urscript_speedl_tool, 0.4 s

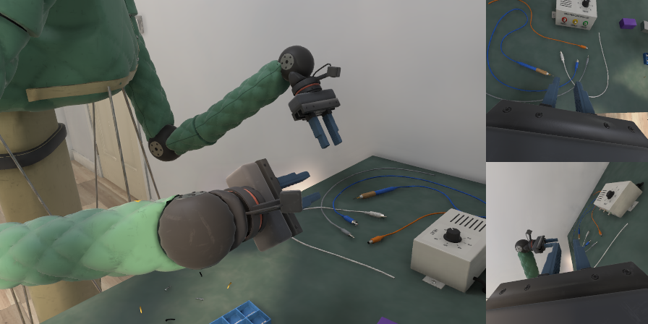R 79 263 535, 70 13 70, 39 76 -52, 24. L 184 303 857, 31 78 -54, -85 -3 -53, 29. Camera 1252, -2 37 93, 100 6 0

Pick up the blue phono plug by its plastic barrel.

speedl(in_tool([-0.049, 0.039, 0.183, 0.30, 0.02, 0.45]), a=5) # right
rq_move(198) # right
speedl(in_tool([0.038, 0.058, 0.207, 0.03, -0.47, 0.06]), a=5) # left
rq_move(189) # left
